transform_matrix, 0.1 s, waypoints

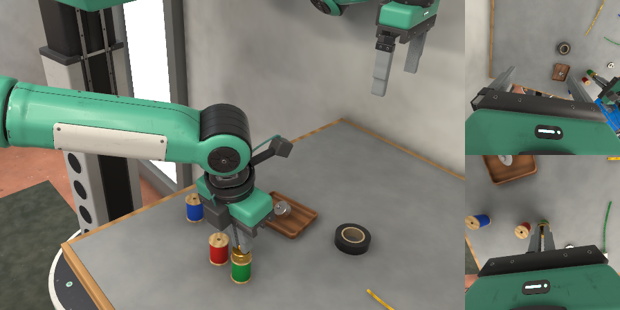R 612 -215 76, 1 19 -98, 100 -8 0, 7. L 689 78 281, 0 0 -100, 0 -100 0, 110. Camera 951 -631 588, -55 63 -55, 76 66 0
right matrix: 0.076 0.997 0.015 0.612 0.978 -0.078 0.193 -0.215 0.193 0.000 -0.981 0.076; gripper: 0.007
left matrix: 1.000 0.000 -0.002 0.689 0.000 -1.000 -0.002 0.078 -0.002 0.002 -1.000 0.281; gripper: 0.110

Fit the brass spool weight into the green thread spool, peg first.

right matrix: 0.068 0.998 0.014 0.612 0.981 -0.070 0.180 -0.215 0.181 0.001 -0.983 0.073; gripper: 0.000
left matrix: 1.000 0.000 -0.001 0.689 0.000 -1.000 -0.001 0.077 -0.001 0.001 -1.000 0.281
